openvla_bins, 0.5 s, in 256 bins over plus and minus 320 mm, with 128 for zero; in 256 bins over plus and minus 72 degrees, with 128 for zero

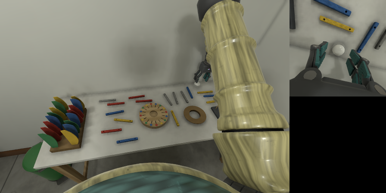R 431 -135 1015, -1 62 79, -99 12 -11, 67. Base. Camera 729, 0 -69 -73

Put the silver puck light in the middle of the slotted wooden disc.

128 129 128 128 129 129 152 128 128 128
